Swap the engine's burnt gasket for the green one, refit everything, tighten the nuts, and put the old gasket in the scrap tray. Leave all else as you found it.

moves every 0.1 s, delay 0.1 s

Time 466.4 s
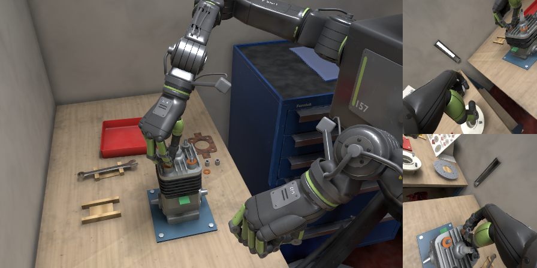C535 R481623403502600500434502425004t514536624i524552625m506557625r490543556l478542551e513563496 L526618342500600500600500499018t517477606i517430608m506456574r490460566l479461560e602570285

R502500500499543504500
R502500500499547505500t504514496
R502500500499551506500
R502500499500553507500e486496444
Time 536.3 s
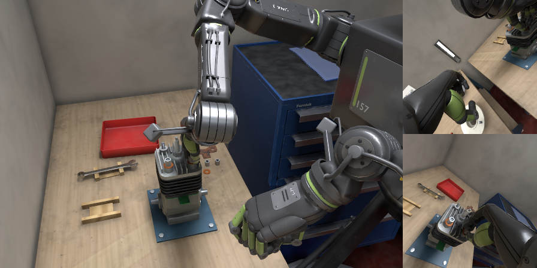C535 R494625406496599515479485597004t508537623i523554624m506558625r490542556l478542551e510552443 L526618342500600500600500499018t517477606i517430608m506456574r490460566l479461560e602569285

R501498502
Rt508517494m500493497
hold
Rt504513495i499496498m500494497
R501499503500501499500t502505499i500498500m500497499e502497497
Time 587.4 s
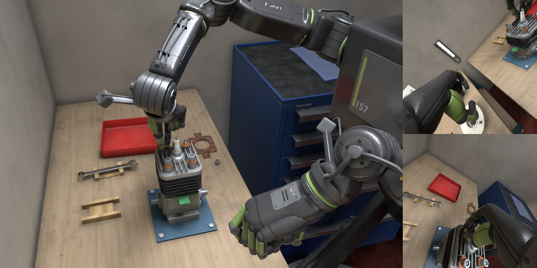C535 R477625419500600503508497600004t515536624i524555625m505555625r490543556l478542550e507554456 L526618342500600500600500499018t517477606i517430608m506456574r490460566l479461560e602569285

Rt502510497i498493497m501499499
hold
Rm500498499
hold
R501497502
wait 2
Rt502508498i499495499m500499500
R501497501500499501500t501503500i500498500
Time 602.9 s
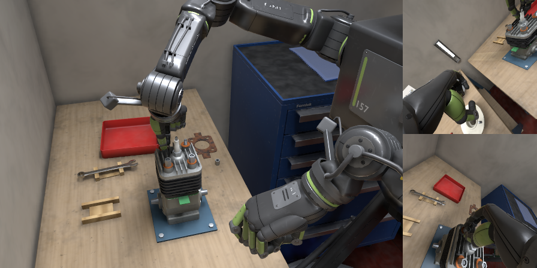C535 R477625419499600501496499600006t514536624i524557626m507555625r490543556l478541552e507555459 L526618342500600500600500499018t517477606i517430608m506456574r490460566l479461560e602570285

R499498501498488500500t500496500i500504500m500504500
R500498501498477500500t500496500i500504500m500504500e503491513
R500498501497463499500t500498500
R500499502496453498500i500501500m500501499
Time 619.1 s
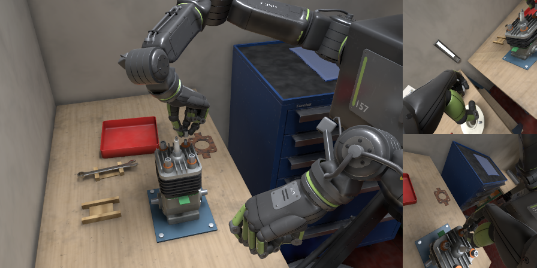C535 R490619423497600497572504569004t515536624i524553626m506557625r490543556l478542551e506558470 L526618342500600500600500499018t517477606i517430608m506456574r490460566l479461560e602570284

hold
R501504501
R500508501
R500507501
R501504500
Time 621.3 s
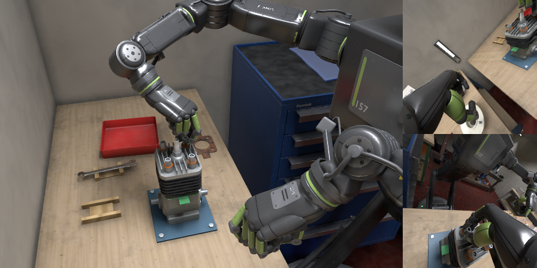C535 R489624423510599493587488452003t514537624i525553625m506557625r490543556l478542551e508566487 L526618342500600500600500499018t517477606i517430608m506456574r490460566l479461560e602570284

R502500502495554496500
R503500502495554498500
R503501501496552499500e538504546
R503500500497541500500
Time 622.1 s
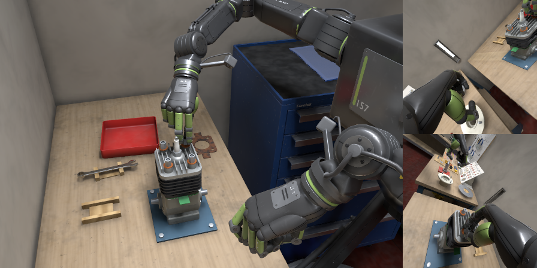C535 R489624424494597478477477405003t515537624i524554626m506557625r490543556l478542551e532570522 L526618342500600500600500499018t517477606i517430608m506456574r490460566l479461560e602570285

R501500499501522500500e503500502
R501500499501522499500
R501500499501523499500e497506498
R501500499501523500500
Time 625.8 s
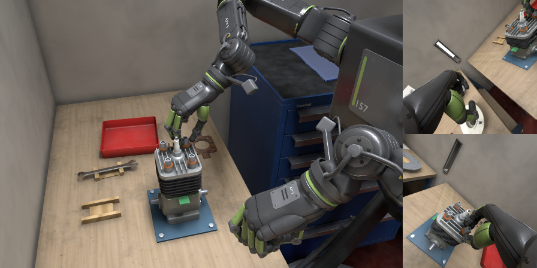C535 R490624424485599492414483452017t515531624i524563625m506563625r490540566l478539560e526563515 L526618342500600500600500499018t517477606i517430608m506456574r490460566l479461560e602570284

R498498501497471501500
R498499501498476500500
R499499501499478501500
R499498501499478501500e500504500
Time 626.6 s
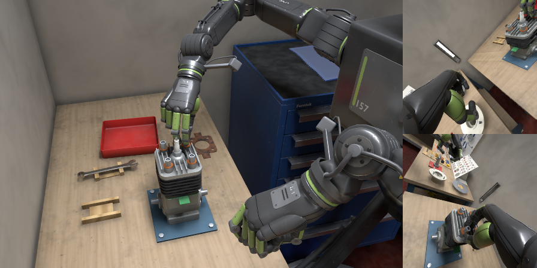C535 R489624424493597478471477407017t515531624i524563625m506563625r490540566l478539560e533570523 L526618342500600500600500499018t517477606i517430608m506456574r490460566l479461560e602570285

R501499498501470501500
R501499498502460501500e471508472
R500498497503451501500
R500498497504447502500
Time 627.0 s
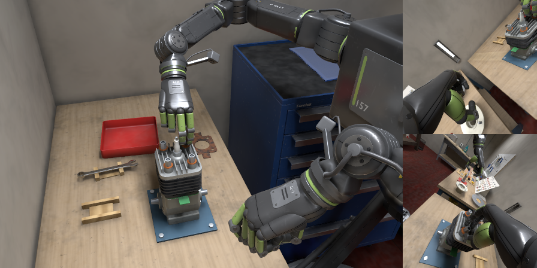C535 R489624424503598479522479405017t515531624i524563625m506563625r490540566l478539560e524574515 L526618342500600500600500499018t517477606i517430608m506456574r490460566l479461560e602570285

R501498497505446504500e464496443
R502499498505446505500
R502498499505446507500e477490444
R502499499504446508500e484487449
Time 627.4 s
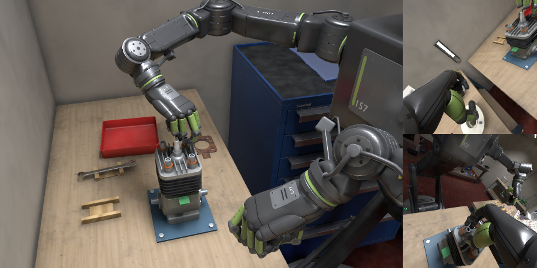C535 R489624423510599491586486450017t515531624i524563625m506563625r490540566l478539560e509574492 L525618342500600500600500499018t517477606i517430608m506456574r490460566l479461560e602570285

R502498500502446508500
R502499501500446508500e495484468
R502499502499450507500e499474475
R501498502500460505500e501477482
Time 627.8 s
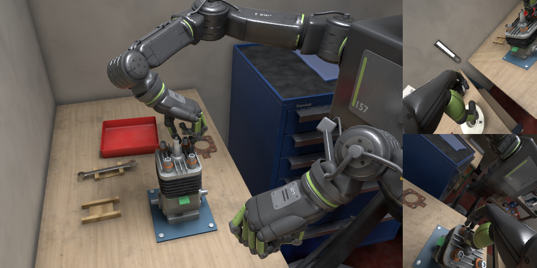C535 R490624422502600498596499529017t515531624i524563625m506563625r490540566l478539560e505569475 L526618342500600500600500499018t517477606i517430608m506456574r490460566l479461560e602570284

R501499501500472503500
R501499501499486501500
hold
hold
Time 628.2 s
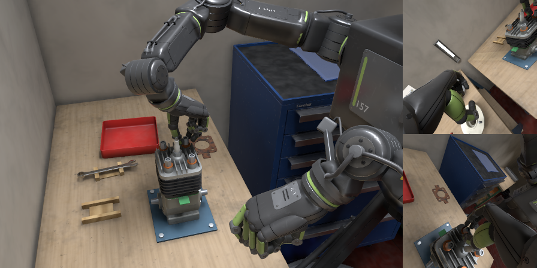C535 R490624422498600497574504567017t515531624i524563625m506563625r490540566l478539560e505563470 L526618342500600500600500499018t517477606i517430608m506456574r490460566l479461560e602570284

hold
Rt500505500i500495500m500496501
R501499501500501501500
R501499501500502501500t500505500i500495500m500495500
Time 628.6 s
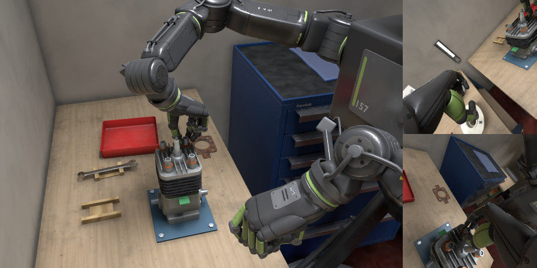C535 R490624423498600497574504567013t515533624i524561626m506561625r490540566l478539560e505563471 L526618342500600500600500499018t517477606i517430608m506456574r490460566l479461560e602570284

R500499501501504500500i500494500m500494500
R500499501501512499500t501500500i500494500m500494500
R501499500501523498500t501502499i500499499m500499499e500503503
R500500500501537496500t501508497i499498498m500499498l501500499
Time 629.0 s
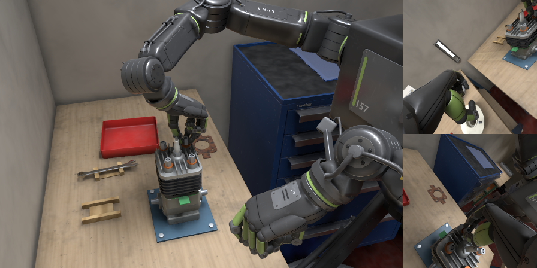C535 R490624423498600498583503556007t514534625i524556626m506556626r490540566l478539560e505563471 L526618342500600500600500499018t517477606i517430608m506456574r490460566l479461560e602570284

R499500501501548495500t502513496i498496498m500497497r500500497l501500497e502507518
R500499502500552494500
R501499502499553493500i499494498e508507536
R501499502498553493500t502511497i499493497m500495498r500500497l500500498
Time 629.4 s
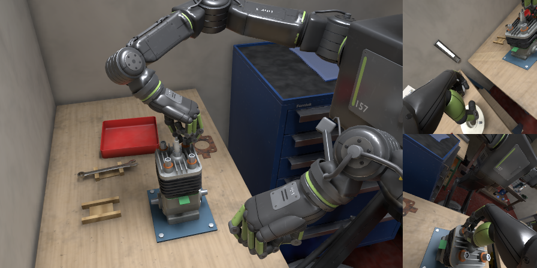C535 R489624423506600498599494487005t515536624i524557626m506556625r491540563l479539557e506566479 L525618342500600500600500499018t517477606i517430608m506456574r490460566l479461560e602570284

R501499502497553494500t502513496i498492497l500500498e518504548
R502499502495553495500r500500497l500500498
R503499502495553497500m500494497r500500497l501501498
R503499501495553498500l501501498e537503552
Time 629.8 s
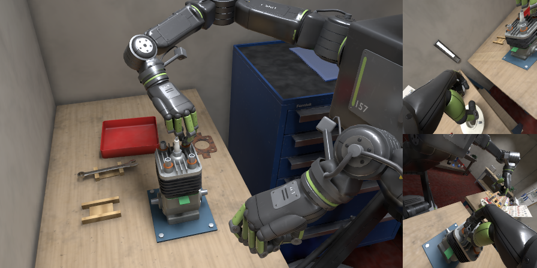C535 R489624424509599485557483420004t515537624i524557625m506556625r491540560l479539555e514568500 L526618342500600500600500499018t517477606i517430608m506456574r490460566l479461560e602570284

R503499501496551499500r499501497l500501498
R503499500497540500500
R502499499498529501500
R502499499500524500500r500501499l500501498e513496511
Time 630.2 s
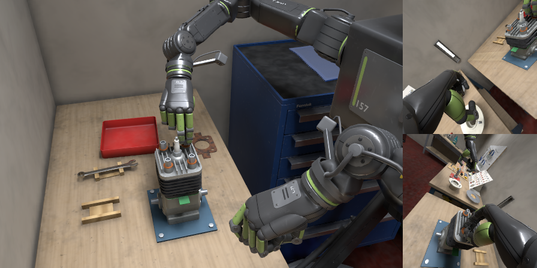C535 R489624424498597477495477403004t515538624i524557626m506557625r490541557l479541553e529570519 L526617342500600500600500499018t517477606i517430608m506456574r490460566l479461560e602570285

R502499499500523500500
R502499499500523500500
R502499499500523500500r500502499e505500504
R501499499501522500500e501506502
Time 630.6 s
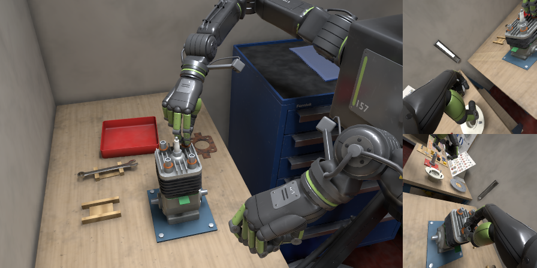C535 R489624424491597479462477410004t515538624i524557626m506557625r490541557l478542551e534568523 L526618342500600500600500499018t517477606i517430608m506456574r490460566l479461560e602570285

R501499499501522500500
R501499499501523500500e494506496
R500499499501528499500e488508491
R500499498502535498500
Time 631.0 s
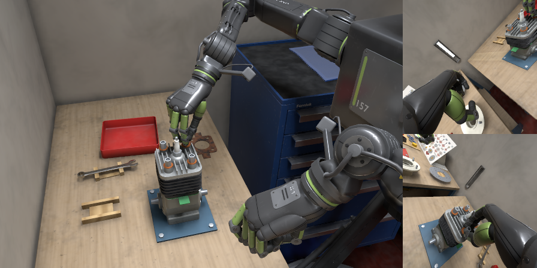C535 R490624424486598485434479428004t515538624i524557626m506556625r490543556l478542551e533570523 L526618342500600500600500499018t517477606i517430608m506456574r490460566l479461560e602570285

R500498498502541497500e467496468
R499498498501547496500
R498499498501551495500e459484442
R498498499501553494500e464482437
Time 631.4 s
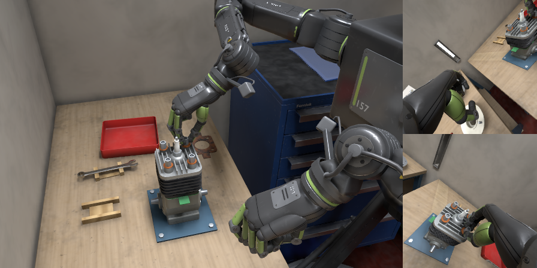C535 R490624423487599496403487482004t515537624i524556625m506556625r490543556l478542551e520569510 L526618342500600500600500499018t517477606i517430608m506456574r490460566l479461560e602570285

R498498500500554493500e473485441
R498499500498554493500e483479448
R499499501497554494500t501514495m500496498e493467452
R500499502496554495500e499467458
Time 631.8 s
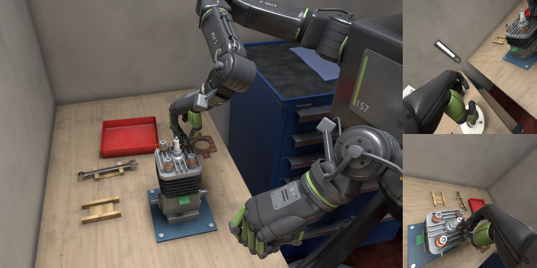C535 R490625423497600500419498559004t515536624i523556625m506556624r490543556l478542551e509562485 L526618342500600500600500499018t517477606i517430608m506456574r490460566l479461560e602570285

R500499502496552497500e500480469
R500499502497543498500e501487478
R501499502498531499500
R501499502498517499500e500498494
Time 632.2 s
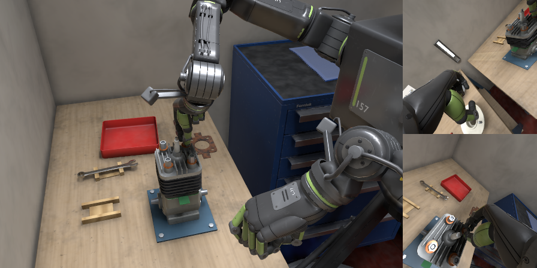C535 R490625423500600496476504597005t515536624i523556625m506556625r490543556l478542551e508551471 L526618342500600500600500499018t517477606i517430608m506456574r490460566l479461560e602570285

hold
hold
hold
R501499501500499500500t500507498i499497499m500498499
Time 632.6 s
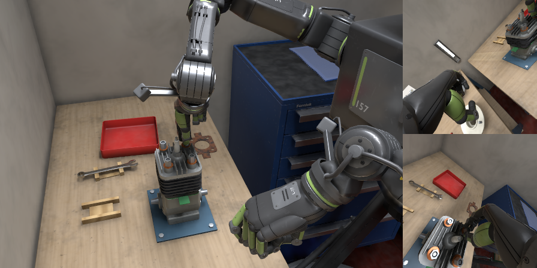C535 R490625423501600494485506599005t515536624i523556625m506556625r490543556l478542551e509551470 L526618342500600500600500499018t517477606i517430608m506456574r490460566l479461560e602570284

Rt499500500i500499500m500499500
R501499501500499501500t500498500i500502500m500502500
R501499501500496501500t500496500i500504500m500505500
R501499501500487500500t500496500i500504500
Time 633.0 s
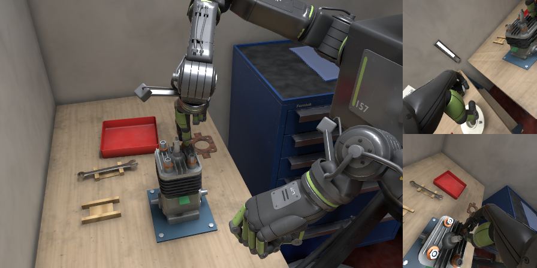C535 R490624423500600495483505598008t514534624i524557626m506557625r490543556l478542551e509551470 L526618342500600500600500499018t517477606i517430608m506456574r490460566l479461560e602570284

R500499501501475500500
R500499500503461502500t500499500i500503500m500502500r500499502l500499502e504493511
R501499500505449503500t501500500r500499504l500499503
R502499500505444505500m500501501r500497505l501498506e509494527
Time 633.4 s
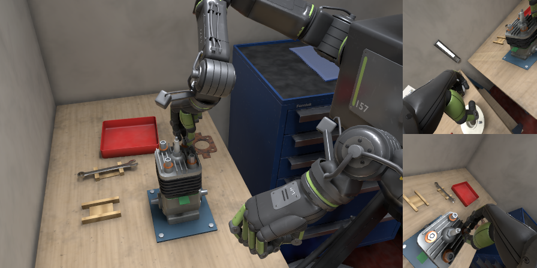C535 R489624423500600498440501580015t514531624i524561626m506561625r490542557l478541552e510549473 L526618342500600500600500499018t517477606i517430608m506456574r490460566l479461560e602570284

R503499501504444506500m500501501r500499506l500499504
R503499501502444507500e512518555
R502499501501444507500r500500503l500500502e517535568
R501499503499445507500r500500502
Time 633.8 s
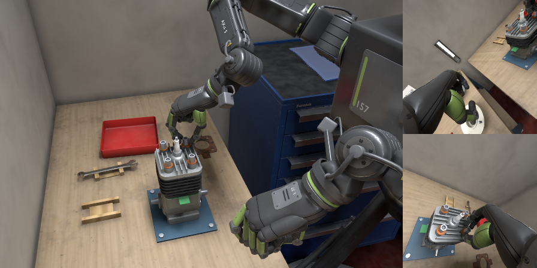C535 R490624423491600500402491517016t515531624i524562625m506562625r490541563l478540556e514551490 L526617342500600500600500499018t517477606i517430608m506456574r490460566l479461560e602570284

R501499504498447507500r500500502
R501499503498456505500r500500502l500500502e536522549
R500499502498466503500
R499499501498471501500
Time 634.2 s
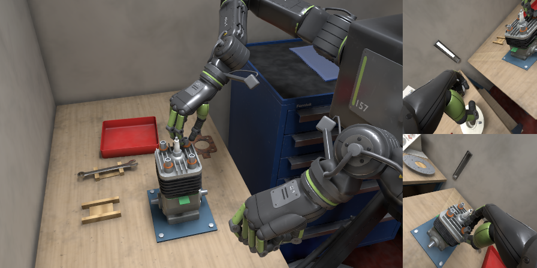C535 R490624424485598488423481439016t515531624i524562625m506562625r490541566l478540559e528564517 L526617343500600500600500499018t517477606i517430608m506456574r490460566l479461560e602570285

R499500501498473501500
R499499501498475501500
R499499501499477501500l501499500
R500499501499479501500e499505500
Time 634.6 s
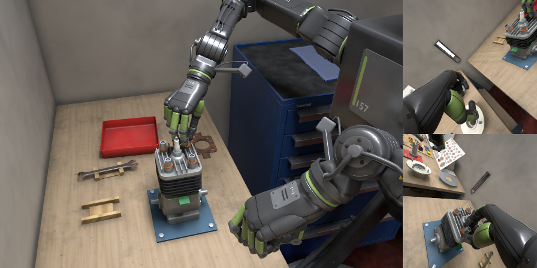C535 R489624424489598481452478415016t515531624i524562625m506562625r490541566l478540559e534566523 L526618342500600500600500499018t517477606i517430608m506456574r490460566l479461560e602570285

R500499500500479500500
R500499500500478500500e492512495
R500498500500474501500e489515493
R501499500501467500500e481515485
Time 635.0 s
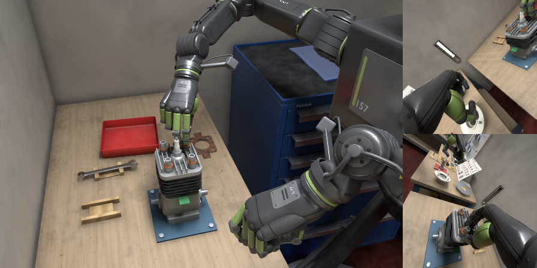C535 R488624424495597478482478404016t515531624i524562625m506561625r490540566l479539559e532569522 L526618342500600500600500499018t517477606i517430608m506456574r490460566l479461560e602570285

R501498498501463500500
R501498497502457501500
R500498497503449502500
R500499497504444503500e461497443
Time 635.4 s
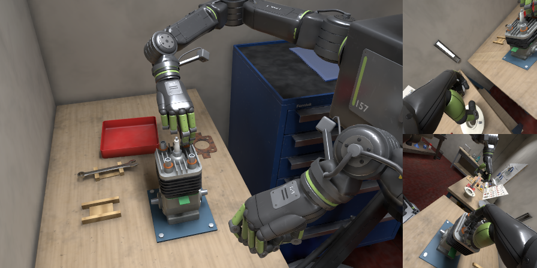C535 R489624424506598482540481410016t515531624i524563626m506562625r490540566l479539559e522573513 L526618342500600500600500499018t517477606i517430608m506456574r490460566l479461560e602570285

R501499497505443505500
R502498498505443507500
R503499499505443508500e481489445
R503499500503443508500e488483452
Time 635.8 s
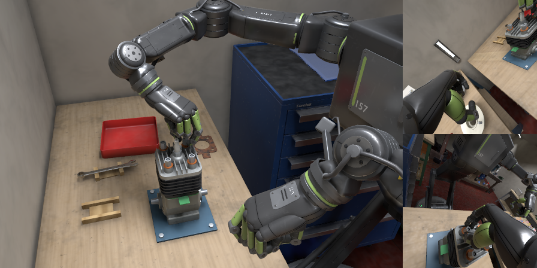C535 R489624423508599494595490472016t515531624i524563626m506562625r490540566l479539559e508573489 L525618342500600500600500499018t517477606i517430608m506456574r490460566l479461560e602570285

R502498500501444508500
R502498501500451507500e497484473
R501499502499462505500
R500499502499477503500
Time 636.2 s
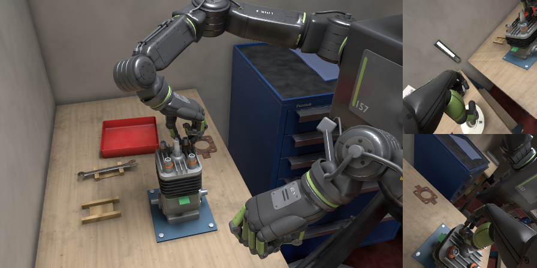C535 R490624422500600498591500541016t515531624i524563626m506562625r490540566l479539559e505566473 L526618342500600500600500499018t517477606i517430608m506456574r490460566l479461560e602570284

R500499501500491501500
R501499501
hold
Rt500502500i500498500m500498500
Rt500505500i500495500m500495500e500498498
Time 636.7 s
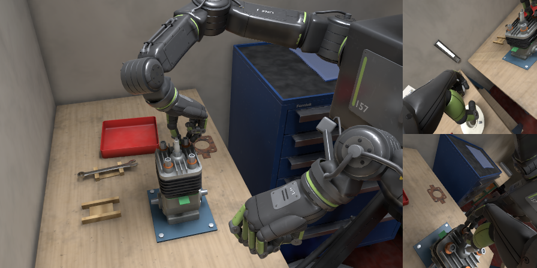C535 R490624423498600498580503559016t515531624i524563626m506562625r490540566l479539559e505565471 L526618342500600500600500499018t517477606i517430608m506456574r490460566l479461560e602570284

R501499501500501500500t500505500i500495500m500495500
R501499501500502500500t500505500i500494500m500494500
R501499501500502500500t500500499i500494500m500494500
R501499501501509500500t500502499i500499499m500499499
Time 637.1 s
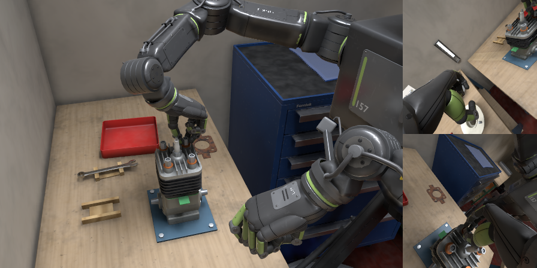C535 R490624423498600498581503558009t515534625i524558626m506558626r490540566l479539559e505564471 L526618342500600500600500499018t517477606i517430608m506456574r490460566l479461560e602570284

R501500500501520499500t501508498i499497498m500498498r500500499
R500500500501533497500t502514496i499496498m499496497r500500497l500501498e501504509
R499499501501546494500t502517495i498493498m499494497l501500497
R500499502500553493500r500500497e505508529
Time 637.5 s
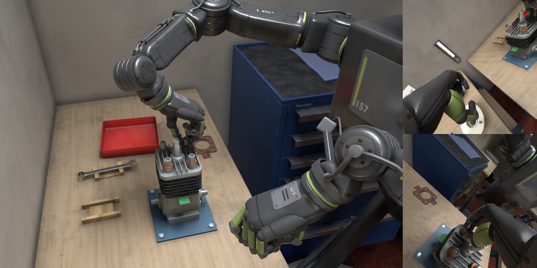C535 R490624423500600499595500532006t515535624i524557625m506556625r490540565l479539559e505566474 L526618342500600500600500499018t517477606i517430608m506456574r490460566l479461560e602570284

R500499502498555493500i498492497r500500497l501500497
R501499502497555493500t502514496e515506547
R502499503496555494500r500500497l500500498
R502499502495555495500r499500497l500500498e530506558
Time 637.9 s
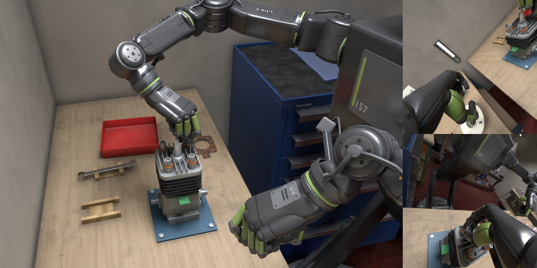C535 R489624423510599493587488452004t514537624i524557626m506555625r491540561l480539555e509569490 L526618342500600500600500499018t517477606i517430608m506456574r490460566l479461560e602570284

R503499502495555497500
R503499501495550499500t502513495i498492497r500501497l500501498e536502547
R503500500497543500500
R503500499498539500500
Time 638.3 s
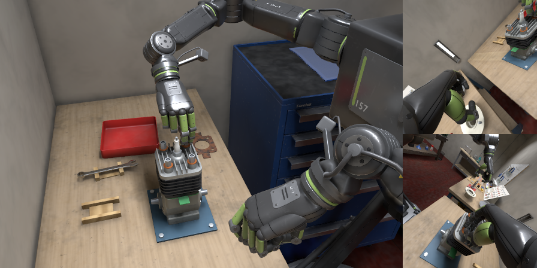C535 R489624424504598480524479405003t515538624i524557626m505556625r490540558l479539553e524570514 L526617343500600500600500499018t517477606i517430608m506456574r490460566l479461560e602570284

R502499499498533500500
R502499499499527500500t502511496i498491497m500494497r499501499l500501499e513495510
R502499498500524500500
R502499498500522500500
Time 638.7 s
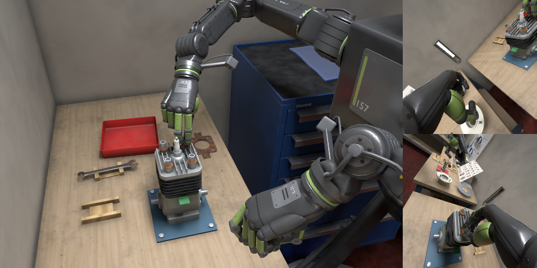C535 R489624424494597478475477406003t515538624i524557626m505556625r490541557l479540552e533570523 L526617342500600500600500499018t517477606i517430608m506456574r490460566l479461560e602570285

R502499499500522500500e502504501
R501499499501525499500t501513496r500501499l500501500e498510500
R501499499502528499500
R500499499502529499500e487503490
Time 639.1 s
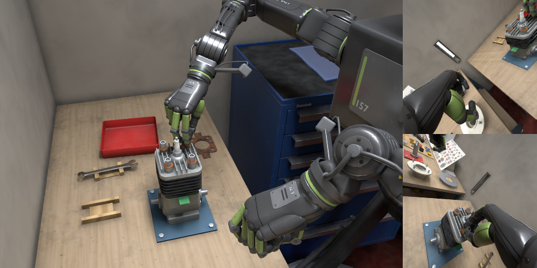C535 R490624424489597481449477417003t515537624i524556625m505556625r490542556l478541551e534571524 L526618342500600500600500499018t517477606i517430608m506456574r490460566l479461560e602570285

R500499498502530499500
R500499498502537498500
R499499498502545496500
R498499498501551495500
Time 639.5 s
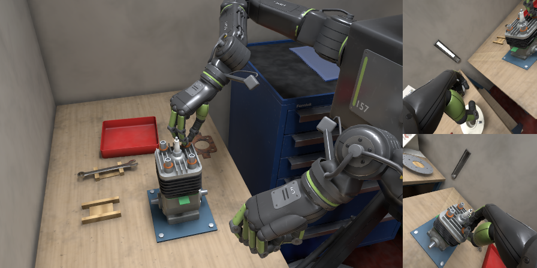C535 R490624423485598491413482453003t515537624i524556625m505556625r490543556l478542551e525570516 L526617342500600500600500499018t517477606i517430608m506456574r490460566l479461560e602570285

R497499499501555494500e462485436
R498499500500556493500
R498499500499556492500e481481444
R499500501497556493500t502514495m501496498e491467449
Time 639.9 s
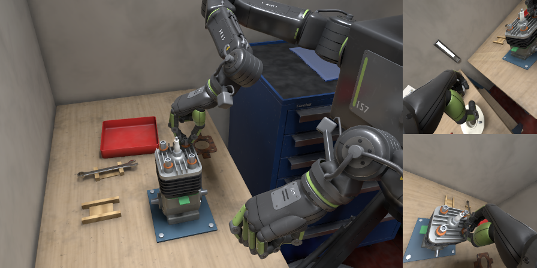C535 R490625423492600500405493530003t514536624i524555625m505555624r490543556l478542551e510565491 L526618342500600500600500499018t517477606i517430608m506456574r490460566l479461560e602570285

R500499502496557495500e498465457
R500499502497550496500e500478469
R500499502498538498500e501487479
R500499502498523499500
